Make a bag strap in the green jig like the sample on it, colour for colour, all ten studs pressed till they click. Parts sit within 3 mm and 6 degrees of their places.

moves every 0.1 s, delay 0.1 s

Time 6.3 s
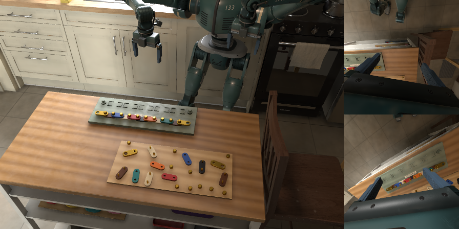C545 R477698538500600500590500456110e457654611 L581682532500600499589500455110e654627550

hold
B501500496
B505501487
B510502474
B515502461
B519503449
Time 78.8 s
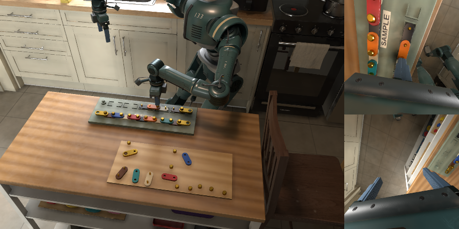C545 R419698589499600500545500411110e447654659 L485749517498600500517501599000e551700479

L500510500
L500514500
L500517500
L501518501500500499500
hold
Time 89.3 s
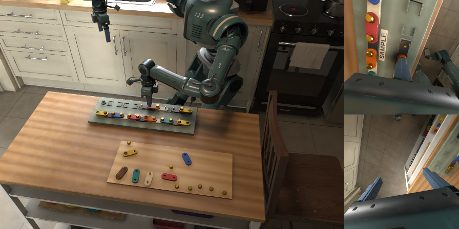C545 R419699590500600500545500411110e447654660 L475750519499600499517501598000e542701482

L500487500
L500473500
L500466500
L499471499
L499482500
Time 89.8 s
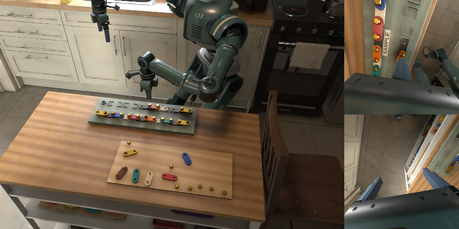C545 R419698589499600500545500411110e447653659 L475737519498600499517501598000e540696481

L500492500
L500497500
hold
hold
B500500499
B503500492
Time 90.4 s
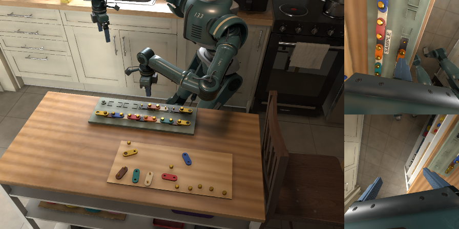C545 R419698589499600500545500411110e447653659 L475735519499600499517501598000e540695481

B508500477
B514500461
B518500447
B522500437
B524500431
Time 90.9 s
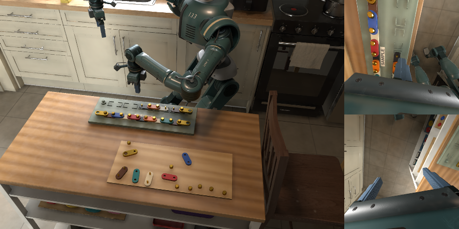C545 R412698604499600500533500406110e448653668 L459735527499600499530501595000e522695482

B525500429
B524500430
B521500437
B517500448
B513500462
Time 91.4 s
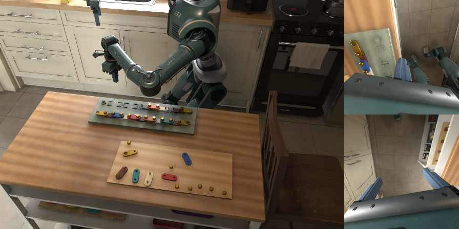C545 R404698635499600500509500400110e455653689 L431735549499600500552501585000e481695489

B507500478
hold
hold
hold
hold
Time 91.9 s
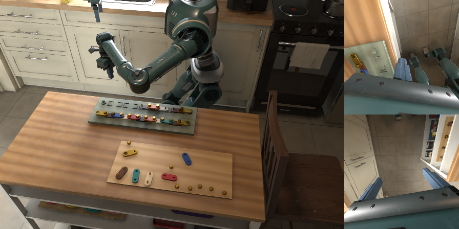C545 R404698642499600500504500400110e459653694 L426735554498600500557501582000e469695494

hold
hold
L501500494500495500535
L503501486500490500500
L505502472500486500500
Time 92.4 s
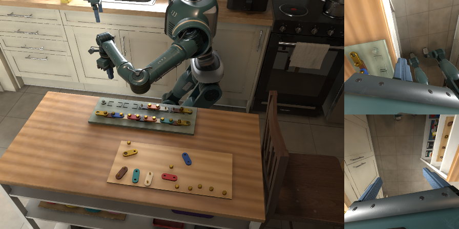C545 R404698642499600500504500400110e459653694 L427735552498600500551501586008e471695492

L508503460500483500500
L510504450500482500500
L511505446500482500500
L510504445500482500500
L510504444500482499500
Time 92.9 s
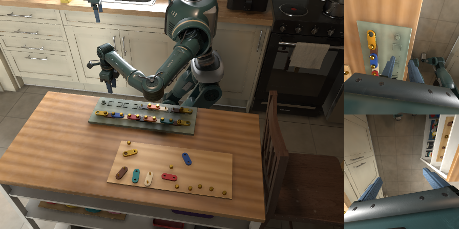C545 R404698642499600500504500400110e459653694 L431737526498600500521500598035e488693477

L510504444500482499500
L511505444499482500500
L511505444499482500500
L511504444500482500500
L511504444500482500500
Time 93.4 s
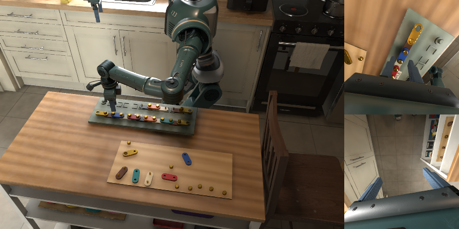C545 R404698642499600500504500400110e459653694 L436740497499600500488500599035e507687469

L511505445500482500500
L510505444499482500500
L510505444499482500500
L511505445500482500500
L511506444500482500500
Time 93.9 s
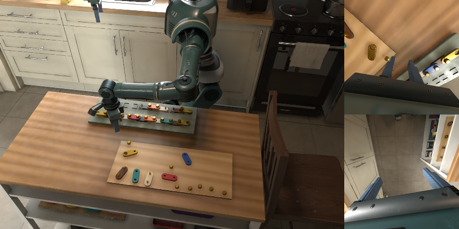C545 R404698642499600500504500400110e459653694 L442742467499600500456500590035e517682466

L511507444500482500500
L510507445499482500500
L511508446499482500500
L510509447499483500500
L509510452499483501500
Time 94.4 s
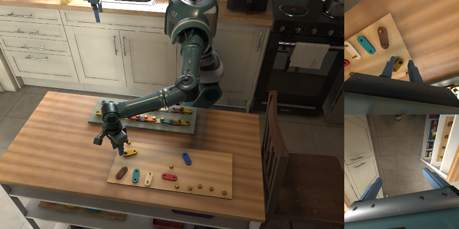C545 R404698642499600500504500400110e459653694 L447746438499600500429499570035e516683467

L507510460499483501500
L505510473499484500500
L502509486500487500500
L500506495500493500500
hold
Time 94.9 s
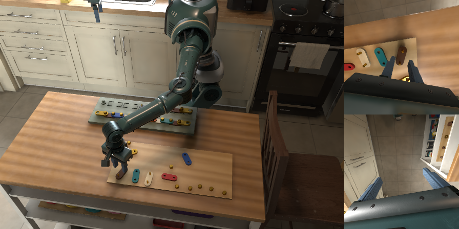C545 R404698642499600500504500400110e459653694 L449751425498600500414499551035e511687468

L500500500
hold
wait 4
L500506499
L501512499499501500500
L501515500
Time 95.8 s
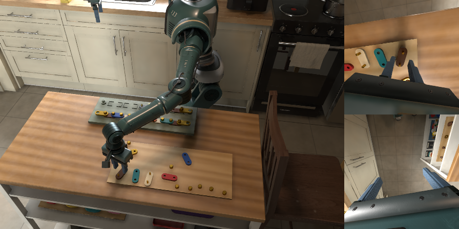C545 R404698642499600500504500400110e459653694 L449754425499600499414499552035e511688468

L501514500
L500512500
L500508500
L500504500
hold
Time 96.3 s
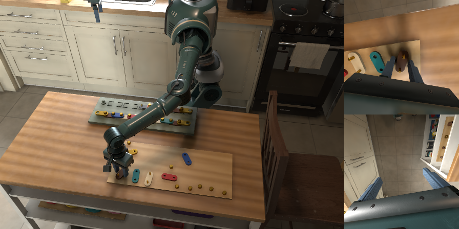C545 R404698642499600500504500400110e459653694 L449759425499600499415499552035e510689468

hold
L500500500500500500465
hold
hold
hold
hold
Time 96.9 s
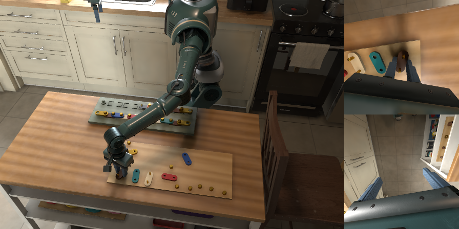C545 R404698642499600500504500400110e459653694 L449759425499600499415499552025e510689468

hold
L500494500
L500486501500501500500
L498474509500504500500
L496468520501508500500
L493472533501512500500
L491483545501515500500
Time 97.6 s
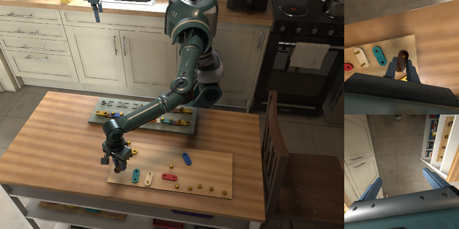C545 R404698642499600500504500400110e459653694 L449748430498600499419499559025e515684467

L490493552501516500500
L490498554502516500500
L489500554502516500500
L489501554502515500500
L490501554501515500500
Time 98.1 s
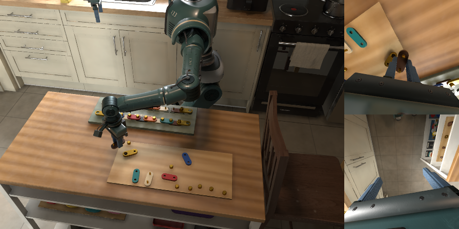C545 R404698642499600500504500400110e459653694 L444745458498600501439498579025e518682466

L490500554501516500500e490504501
L490500554501516499500e485505502
L489500554501516499500
L490500553501516500500
L490500553502516500500
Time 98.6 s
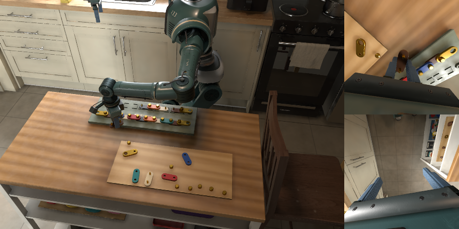C545 R404698642499600500504500400110e459653694 L439745483500600502462498592025e513685467

L490500553502515500500
L489500554501515500500
L490501554501516500500
L491503552501516499500
L492510544501515499500e471511515
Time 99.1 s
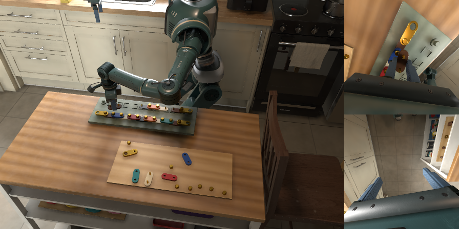C545 R404698642499600500504500400110e459653694 L434745515501600503493497600025e495693474

L494517535501515500500
L496518520501514500500
L499515508501511500500
L500509501
L500503499500502500500
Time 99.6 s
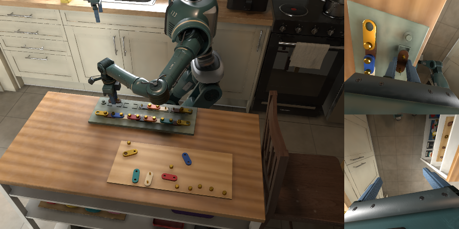C545 R404698642499600500504500400110e459654694 L432752527502600504515496599025e489697478

L500500499
hold
hold
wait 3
L500503500
L499505501500499500500
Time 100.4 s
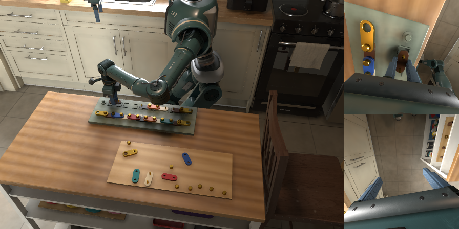C545 R404698642499600500504500400110e459654694 L432753527502600504517496598025e489697478

L499505501
L499504500
L499503499
L498502499
L499502499498500502500
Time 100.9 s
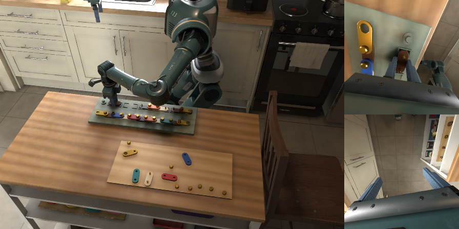C545 R404698642499600500504500400110e459654694 L431755527502600504516496599025e489698478

L500503500496500504500
L500503500497500504500
hold
hold
L500500500500500500510
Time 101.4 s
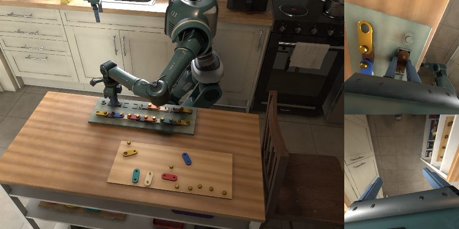C545 R404698642499600500504500400110e459654694 L431756527498600501516500599025e490698478

L500500500500500500509
hold
hold
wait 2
L500493500
L501486499500499500500
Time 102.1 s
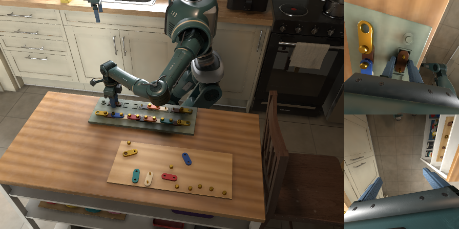C545 R404698642499600500504500400110e459654694 L431756527498600500516500599034e490698478

L504477490500495500500
L509473478500490500500
L515480464500486500500
L520491455500483499500
L522498450500482499500
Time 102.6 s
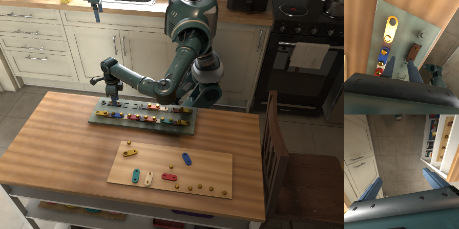C545 R404698642499600500504500400110e459654694 L436745516498600500501500600034e496693473

L522499449499482500500
L522499449499481500500
L522500450500482500500
L522500449500482500500
L522500449500482500500
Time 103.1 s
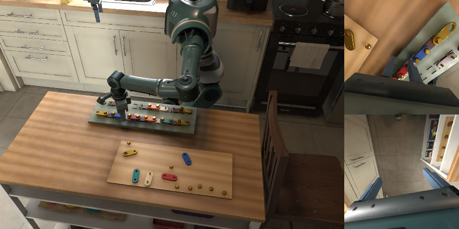C545 R404698642499600500504500400110e459654694 L447745489498600500468499595034e517683466

L522500450500481499500
L522500450500482500500
L522500450499482500500
L522500450499482500500
L522500450500482500500
